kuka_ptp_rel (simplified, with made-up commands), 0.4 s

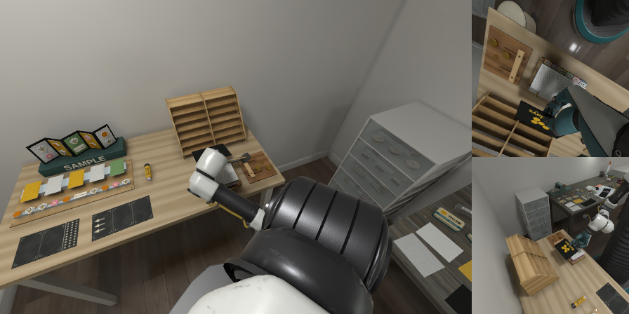R joints -7 22 118 -4 -86 -131, 398 -438 129, 71 -64 -31, -23 20 -95, 0, tips 15 39 124, 23 52 125, 6 53 125, -9 41 58, -21 40 52. Torso joints 459. Base. Head -55 48. Camera 35 -70 710, 39 -55 -74, -82 -58 0

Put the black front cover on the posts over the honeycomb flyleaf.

PTP_REL {A1 -9.78, A2 -7.64, A3 3.73, A4 -10.99, A5 7.17, A6 -0.37}
SET_thumb({thumb_x -1.0, thumb_y 0.4, thumb_z -0.2})
SET_ring({ring_x -0.9, ring_y 0.7, ring_z -0.7})
SET_little({little_x -0.4, little_y 1.2, little_z -1.1})
